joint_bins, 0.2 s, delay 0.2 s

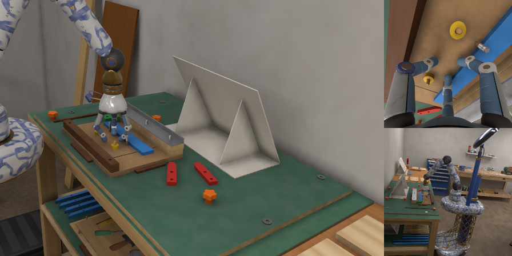R joints -9 25 -28 124 20 35 -32, 420 -99 47, 1 -1 -100, 100 -1 1, 41, tips 0 -30 146, 25 14 146, -23 14 146. Torso joints 531. Base. Camera -131 -1149 593, 59 70 -39, 78 -62 8

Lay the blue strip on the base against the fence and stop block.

127 130 129 125 128 130 130 92 128 128 128 128 128 128 129 127 128 128 128 128 128
